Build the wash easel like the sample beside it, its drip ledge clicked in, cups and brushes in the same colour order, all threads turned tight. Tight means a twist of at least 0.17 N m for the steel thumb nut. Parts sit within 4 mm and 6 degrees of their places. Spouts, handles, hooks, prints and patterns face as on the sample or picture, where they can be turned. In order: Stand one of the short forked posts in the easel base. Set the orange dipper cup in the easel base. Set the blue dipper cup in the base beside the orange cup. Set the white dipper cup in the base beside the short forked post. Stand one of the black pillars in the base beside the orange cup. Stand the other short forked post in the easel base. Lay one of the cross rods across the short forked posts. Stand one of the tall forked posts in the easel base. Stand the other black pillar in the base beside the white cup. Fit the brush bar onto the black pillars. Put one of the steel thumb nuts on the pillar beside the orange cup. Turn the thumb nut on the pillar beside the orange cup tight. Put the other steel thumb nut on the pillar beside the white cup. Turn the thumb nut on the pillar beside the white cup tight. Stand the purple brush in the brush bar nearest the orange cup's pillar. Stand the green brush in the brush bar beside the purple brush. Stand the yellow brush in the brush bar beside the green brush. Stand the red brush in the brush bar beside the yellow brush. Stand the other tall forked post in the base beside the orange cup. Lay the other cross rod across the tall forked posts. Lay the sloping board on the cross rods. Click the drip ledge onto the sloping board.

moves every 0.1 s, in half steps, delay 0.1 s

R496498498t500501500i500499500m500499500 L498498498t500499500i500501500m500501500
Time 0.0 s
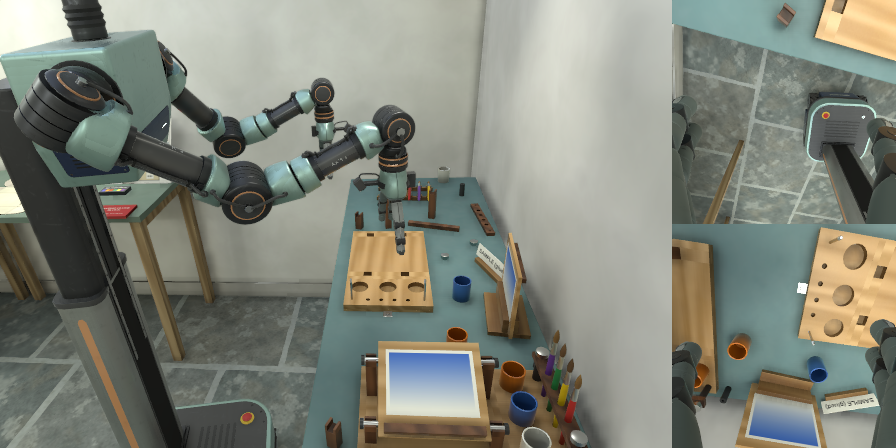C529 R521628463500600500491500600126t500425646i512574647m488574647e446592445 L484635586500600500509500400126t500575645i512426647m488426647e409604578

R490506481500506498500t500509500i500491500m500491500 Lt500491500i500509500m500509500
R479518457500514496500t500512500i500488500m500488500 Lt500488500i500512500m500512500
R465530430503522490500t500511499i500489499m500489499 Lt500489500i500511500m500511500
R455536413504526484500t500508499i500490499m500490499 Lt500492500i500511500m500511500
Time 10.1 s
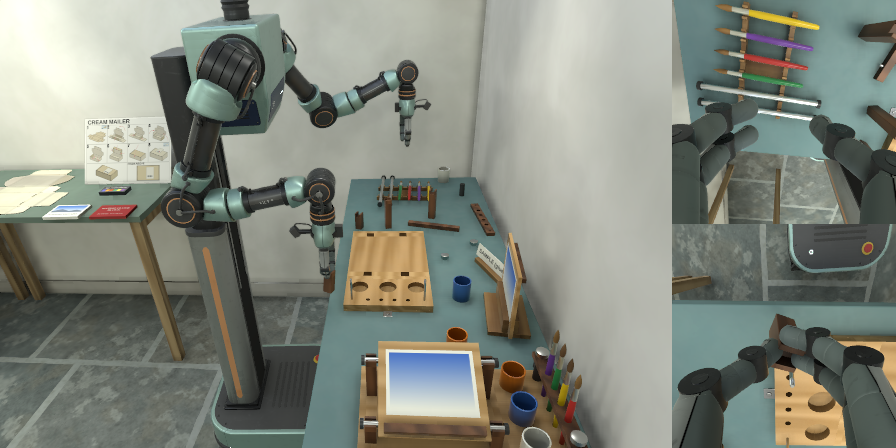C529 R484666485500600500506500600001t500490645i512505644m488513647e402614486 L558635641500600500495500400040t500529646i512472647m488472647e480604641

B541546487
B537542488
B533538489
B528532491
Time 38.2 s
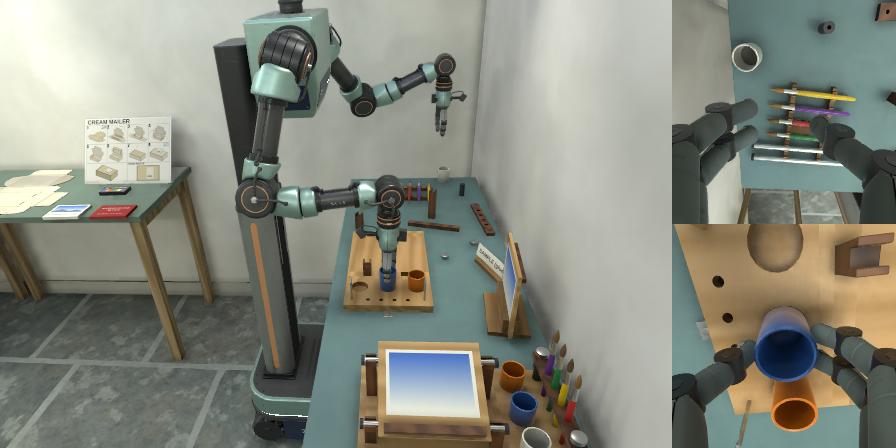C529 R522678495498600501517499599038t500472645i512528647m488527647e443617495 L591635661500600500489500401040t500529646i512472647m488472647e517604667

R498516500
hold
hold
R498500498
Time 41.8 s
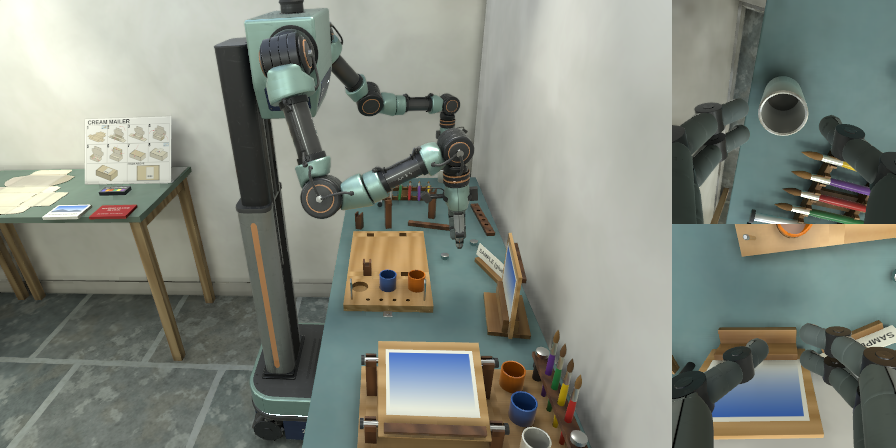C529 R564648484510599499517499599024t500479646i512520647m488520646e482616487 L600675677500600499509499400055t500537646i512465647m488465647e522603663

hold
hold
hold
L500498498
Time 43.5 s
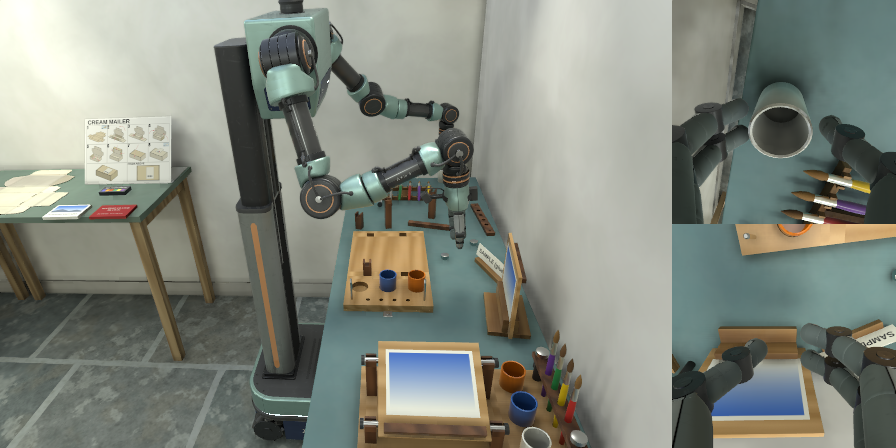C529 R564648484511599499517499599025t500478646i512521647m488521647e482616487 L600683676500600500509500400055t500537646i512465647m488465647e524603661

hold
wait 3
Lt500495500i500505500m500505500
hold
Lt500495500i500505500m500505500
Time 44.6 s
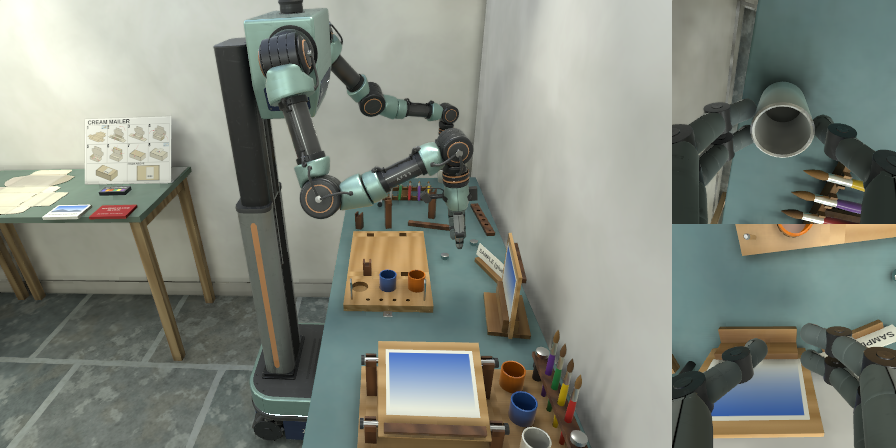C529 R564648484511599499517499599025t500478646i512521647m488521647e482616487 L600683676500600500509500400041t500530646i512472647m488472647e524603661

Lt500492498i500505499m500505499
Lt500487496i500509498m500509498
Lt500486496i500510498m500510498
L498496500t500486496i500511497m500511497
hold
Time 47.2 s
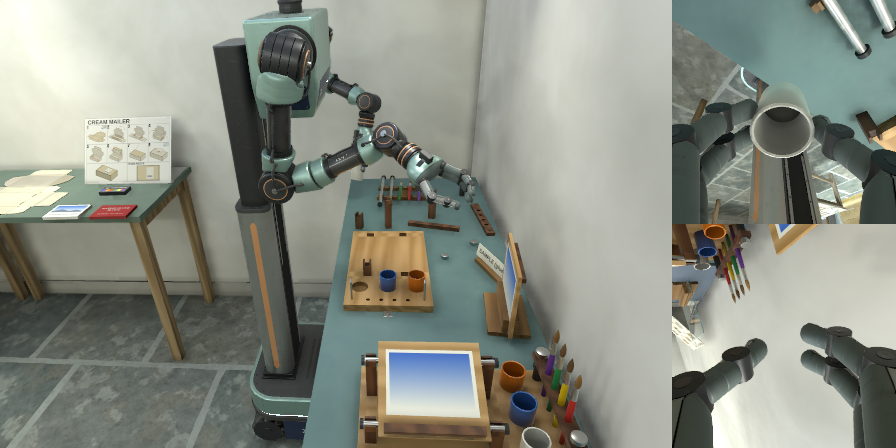C529 R559614470559534427580476554025t500478646i512521647m488521647e452621526 L508661643478594474555490417039t500528645i512472646m488472646e464578704

R486480499479496462500 L405498466495490510500
R486482501481496462500 L427498472497492508500
R484482505483496461500 L456500484498494504500
R483482508485496461500 L485500493498498502500
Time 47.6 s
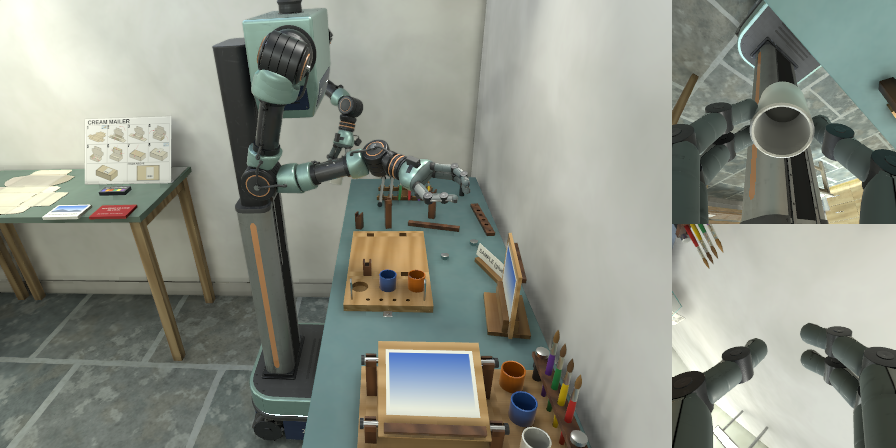C529 R557609470567505426571464561025t500478646i512521647m488521647e441618527 L490661636475592469562490422039t500528645i512472646m488472646e457571705

R479484514489492461500
R480486520491490463500 L502498500
R485490513496492474500
R492494505
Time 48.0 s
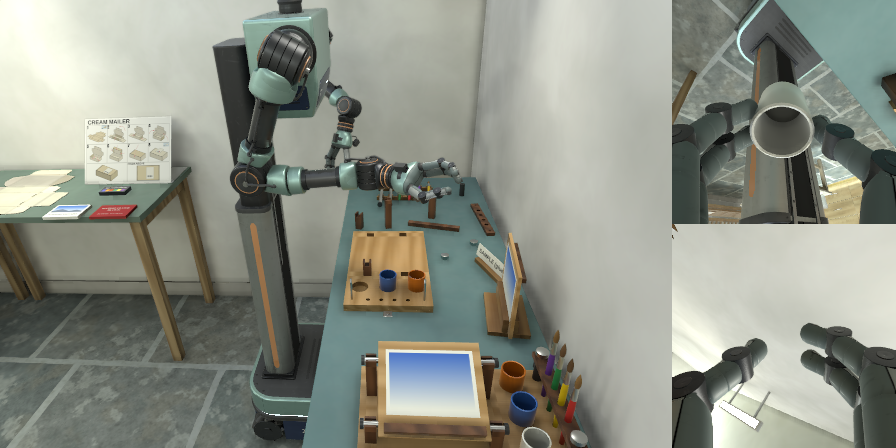C529 R553606474569483430556452567025t500478646i512521647m488521647e435616527 L490661636474591468562490422039t500528645i512472646m488472646e456570705

hold
hold
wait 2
R500498496 L502500498
hold
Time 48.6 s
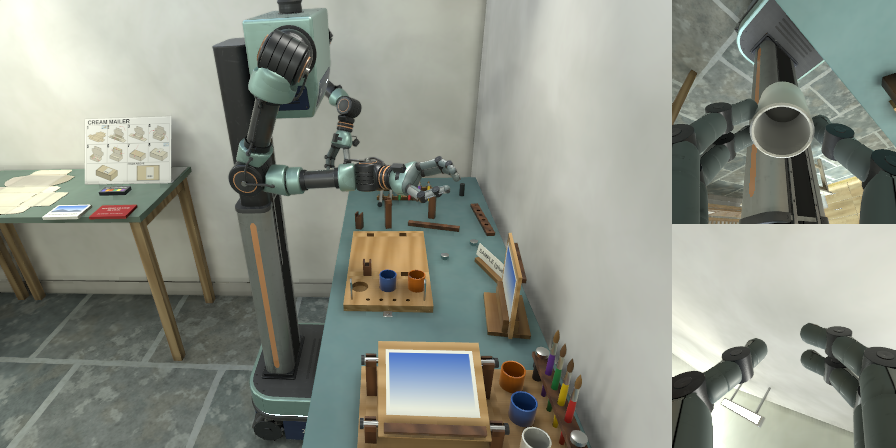C529 R553605474569481430555451568025t500478646i512521647m488521647e434615527 L490661636474591468562490422039t500528645i512472646m488472646e456570705

L500500496
R500500498
hold
hold
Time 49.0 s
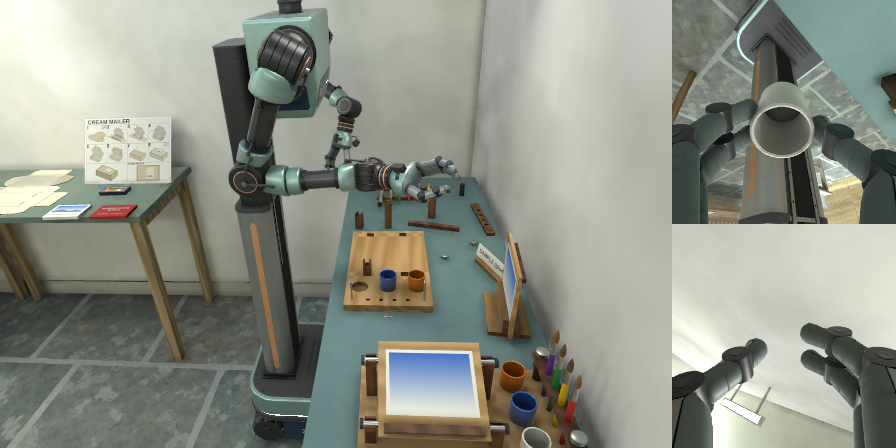C529 R553605474569481430555451568025t500478646i512521647m488521647e434615527 L490661636474591468562490422039t500528645i512472646m488472646e455572704

R487498511499488488500
R474496524498476476500
R467498531498464474500
R469498531498458478500
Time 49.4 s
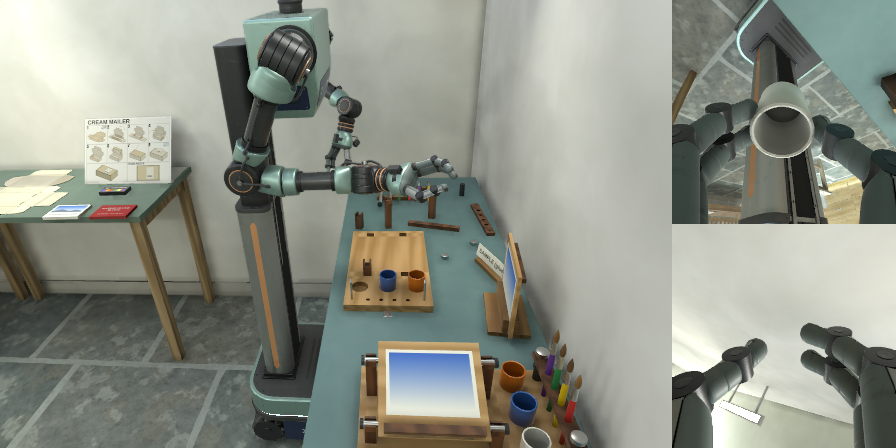C529 R551605476573475436546448572025t500478646i512521647m488521647e430613525 L490661636474591468562490422039t500528645i512472646m488472646e455572704

R469502533499456484500
R471502533501456488500
R473502533501456490500
R475502532503454494500
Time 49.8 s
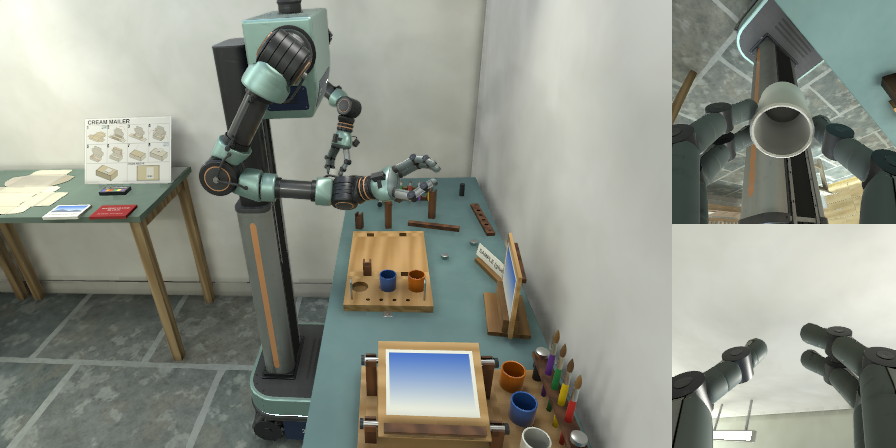C529 R544605484585465460516445582025t500478646i512521647m488521647e418607512 L490661636474591468562490422039t500528645i512472646m488472646e455571704

R477506532504454498500
R479504532506456501500
R481506532507456507500
R483506534507456511500
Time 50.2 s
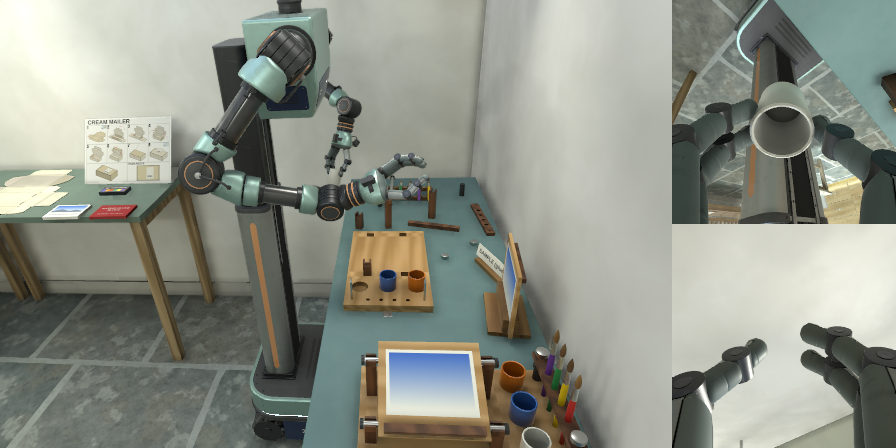C529 R540606491592464487489442581025t500478646i512521647m488521647e412599495 L490661636474591468562490422039t500528645i512472646m488472646e455571704

R487508535507456513500
R489510535507458515500
R489512535508460519500
R491514537508462523500
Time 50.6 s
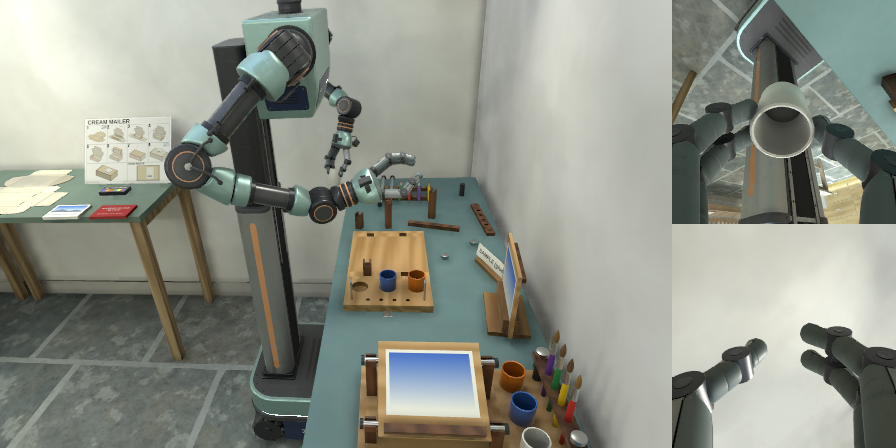C529 R537608499595473515471437572025t500478646i512521647m488521647e412588476 L490661636474591468562490422039t500528645i512472646m488472646e455571704

R495514539506464528500
R498516540507466530500
R498518542507466532500
R500520540505470534500
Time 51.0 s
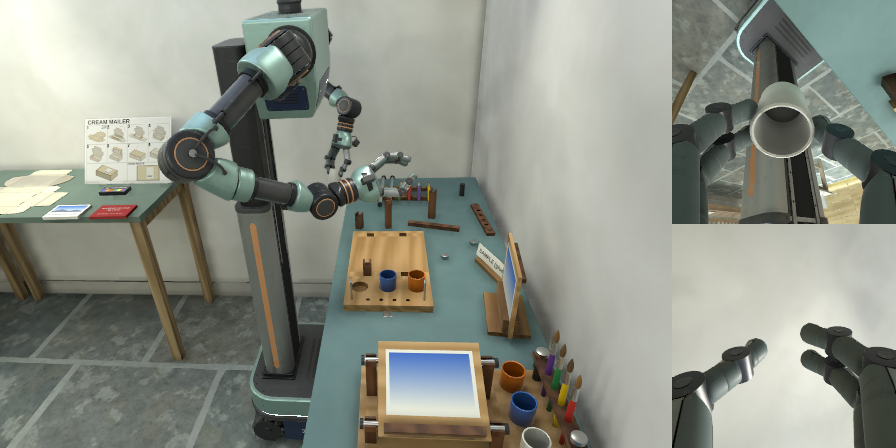C529 R535611507592487536466428561025t500478646i512521647m488521647e419577459 L490661636474591468562490422039t500528645i512472646m488472646e455571704

R502520542503472536500
R502520544503476538500
R502516540503482534500
R501514532500486528500 L500500502
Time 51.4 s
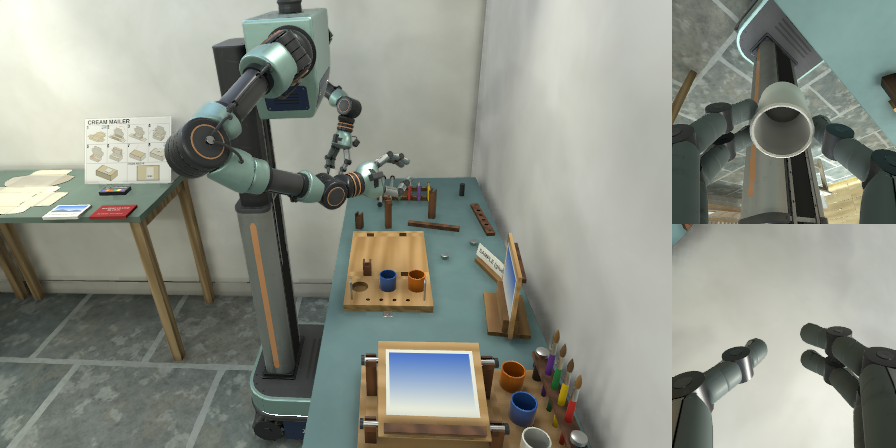C529 R535616517582509556475418551025t500478646i512521647m488521647e429570449 L490661636474591468562490422039t500528645i512472646m488472646e455571704

R502508518499492516500
hold
hold
hold
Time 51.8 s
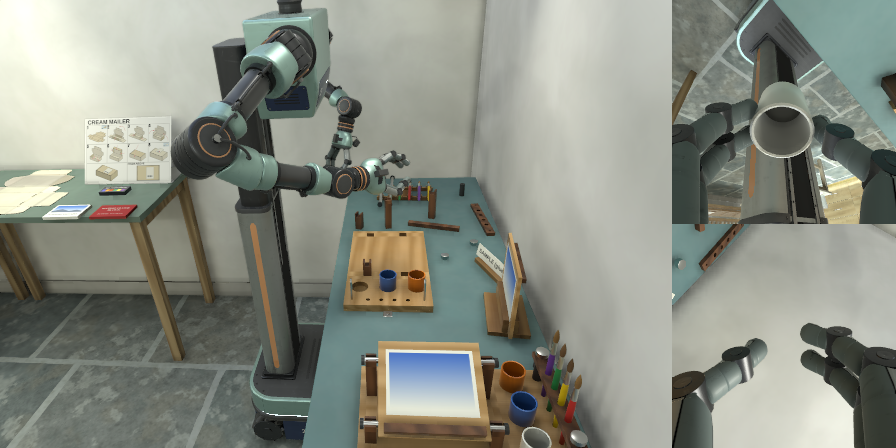C529 R535618521577519561483415549025t500478646i512521647m488521647e432570447 L490661636474591468562490422039t500528645i512472646m488472646e455571704

hold
B500499500
B501495497
B503488492
B506479485
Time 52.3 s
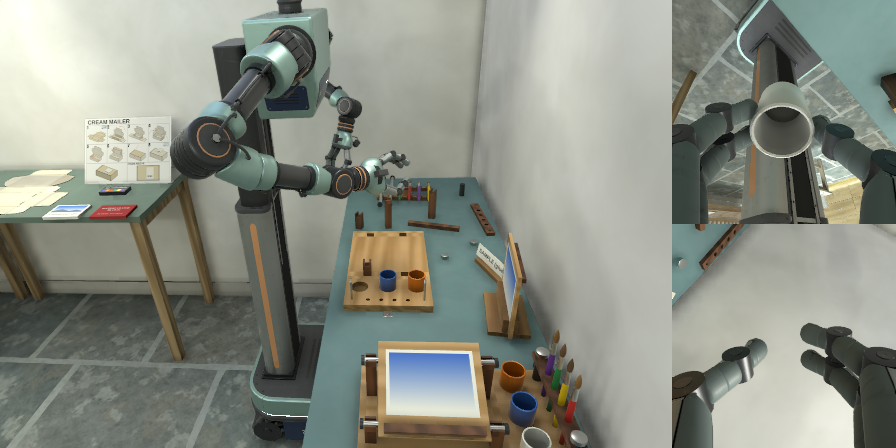C529 R535618520577519561483415549025t500478646i512521647m488521647e431570447 L490661635474591468561490422039t500528645i512472646m488472646e455571704

B508469479
B510460474
R501502490 B511453470
B513446465
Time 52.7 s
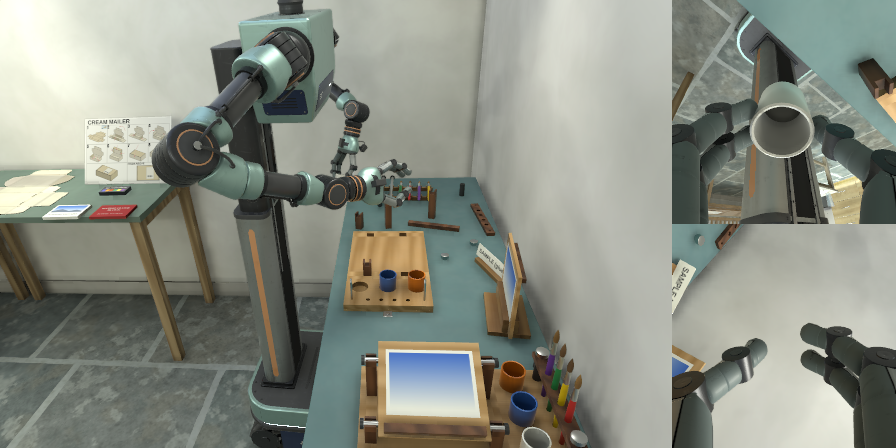C529 R533618502581519556486415550025t500478646i512521647m488521647e426570436 L496661619472591470556490418039t500528645i512472646m488472646e463572692

B514440460
B515435456
B515433455
B516429453
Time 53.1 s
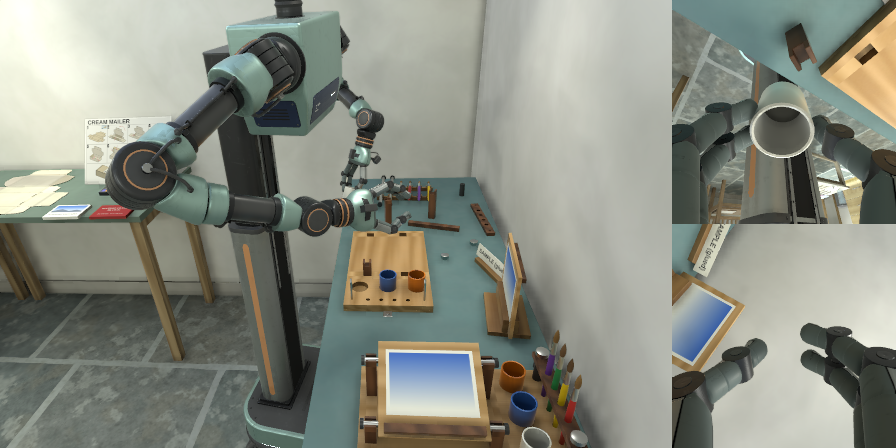C529 R527618468587520546492415552025t500478646i512521647m488521647e413570417 L503661589469591473547490412039t500528645i512472646m488472646e479571666

B516429452
B516428451
B515430453
B515431455
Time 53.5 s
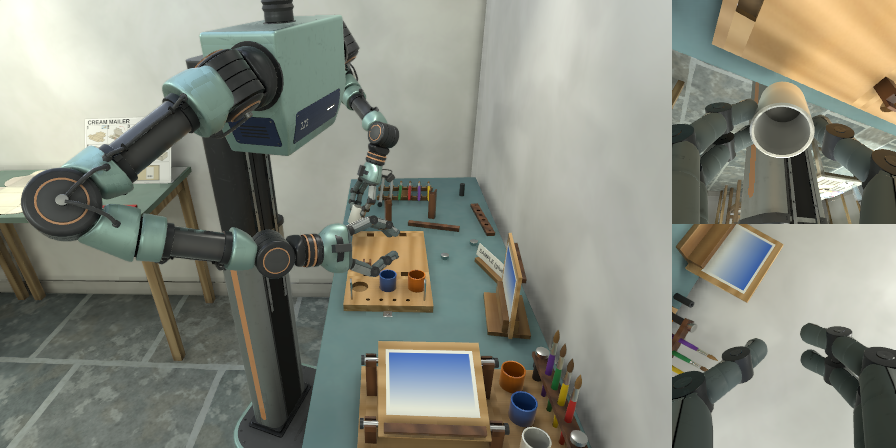C529 R514618428592519534499415552025t500478646i512521647m488521647e394570394 L507661551465591478534491406039t500528645i512472646m488472646e494571632

B515435456
B514439459
B513446463
B512452468
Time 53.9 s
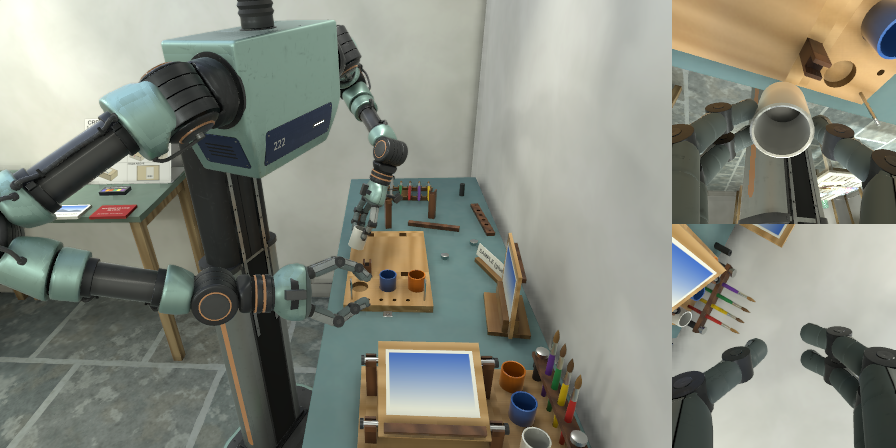C529 R498618395596519522505415552025t500478646i512521647m488521647e375570375 L506661518463591483522491403039t500528645i512472646m488472646e503571599

B510460473
B508467478
B506476484
B504485490
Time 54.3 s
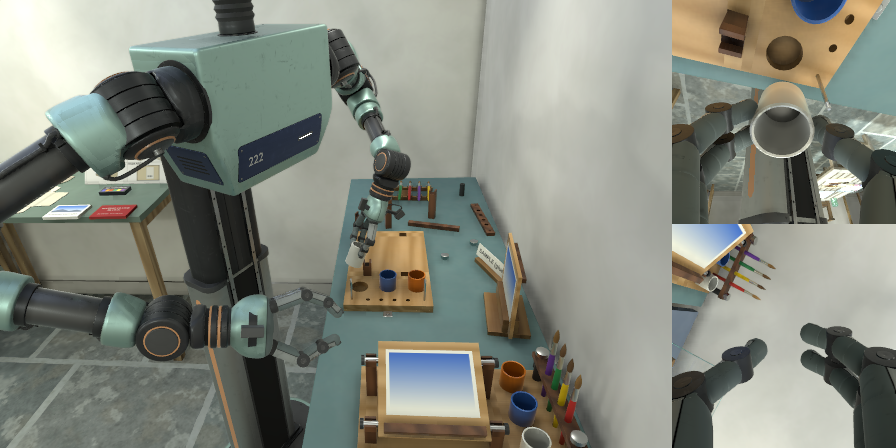C529 R487618378597519516509415551025t500478646i512521647m488521647e361570364 L504661500462591485516491402039t500528645i512472646m488472646e506571577

hold
hold
hold
hold
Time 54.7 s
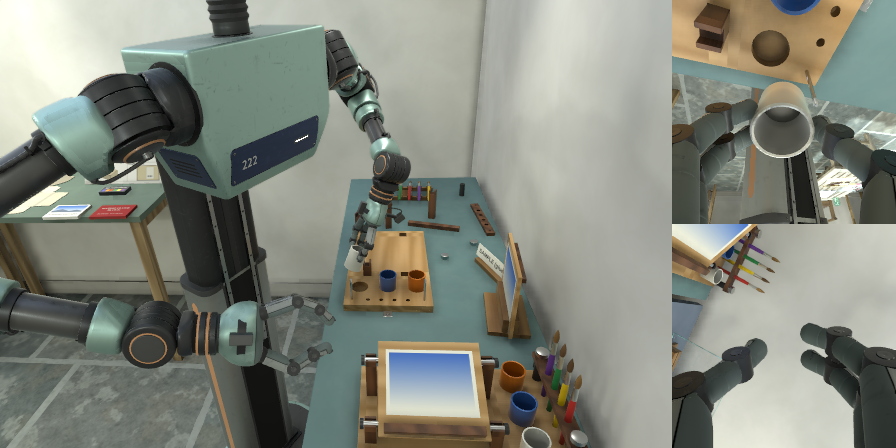C529 R484618373597519514510415551025t500478646i512521647m488521647e357570362 L503661495462591486514491401039t500528645i512472646m488472646e507571572

hold
hold
L498506497504500492500
L496518498507498485500
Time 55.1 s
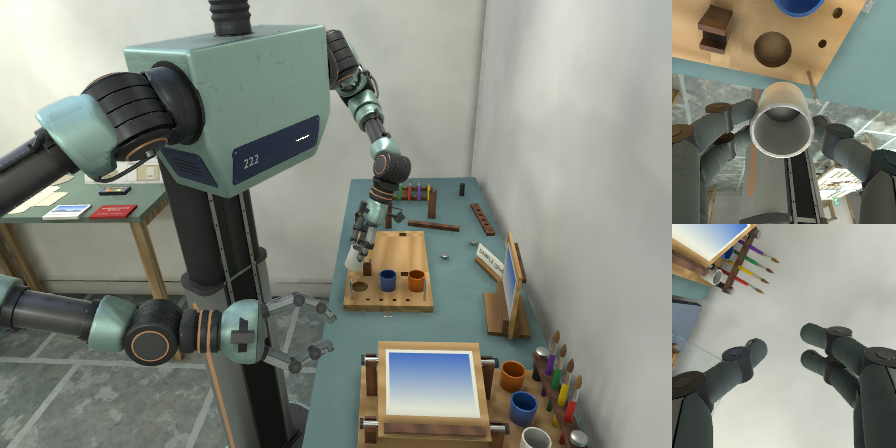C529 R484618374597519514510415551025t500478646i512521647m488521647e358570362 L503661496462591486514491401039t500528645i512472646m488472646e507571572

L496526498511494477500
L496528498513490474500
L495528496515486470500
L495526496516482471500
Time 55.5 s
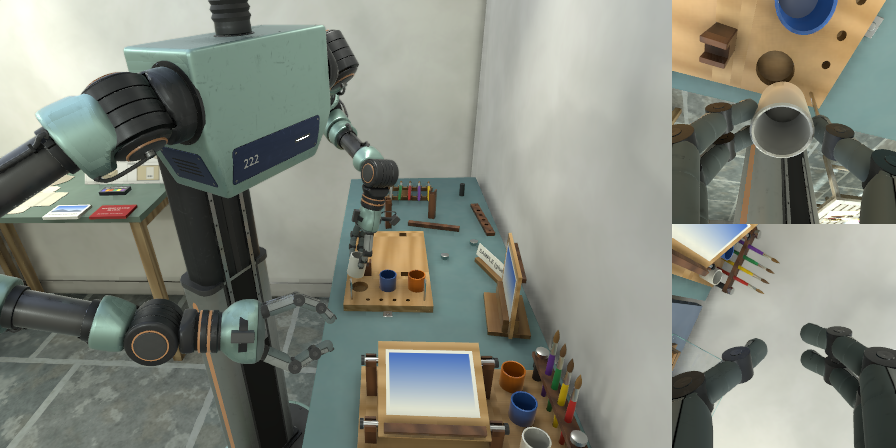C529 R484618374597519514510415551025t500478646i512521647m488521647e358570362 L503667495477597491518495402039t500528645i512472646m488472646e483584567

L495526496516476471500
L497524500515476472500
L498528501511482480500
L500530500506490488500
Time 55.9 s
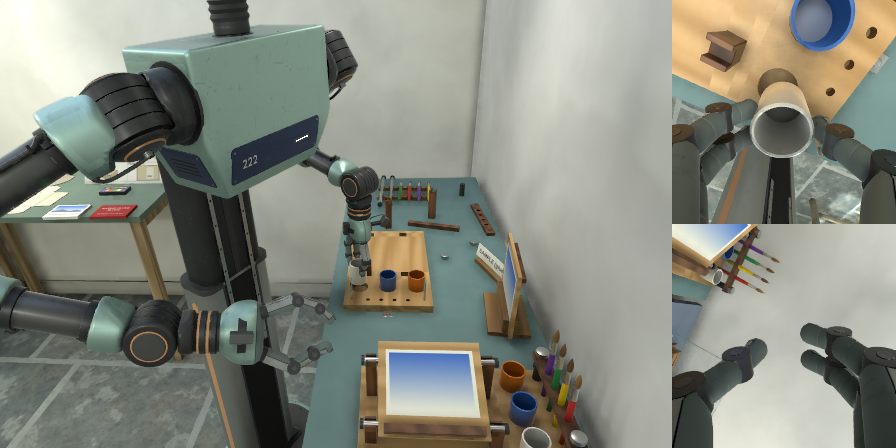C529 R484618374597519514510415551025t500478646i512521647m488521647e358570362 L502671495495600499531500405039t500528645i512472646m488472646e451590549

L503520500
hold
hold
L501500502
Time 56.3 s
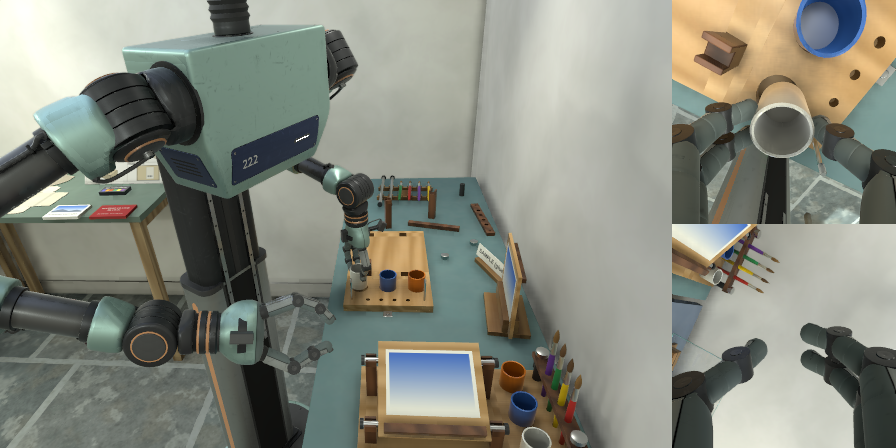C529 R484618374597519514510415551025t500478646i512521647m488521647e358570362 L502675495500600502535502406039t500528645i512472646m488472646e444591542

hold
hold
L501500502
L502500503
hold
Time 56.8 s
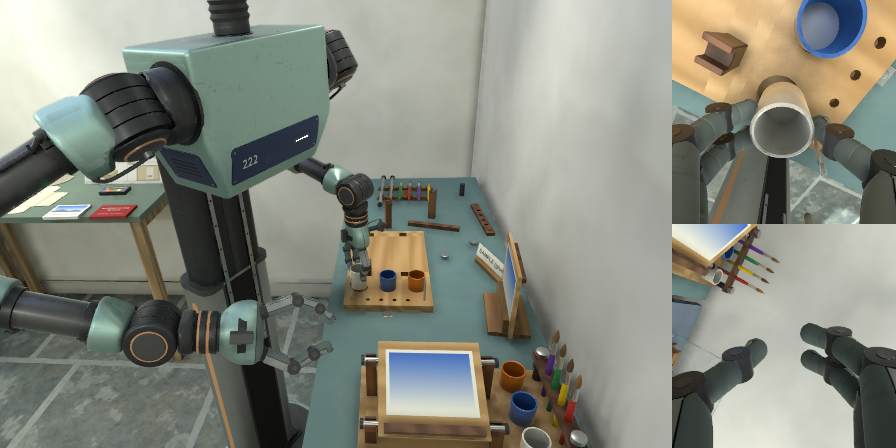C529 R484618374597519514510415551025t500478646i512521647m488521647e358570362 L502676495500600502535501406039t500528645i512472646m488472646e445591542

hold
hold
L503502508498500501500
L504504512
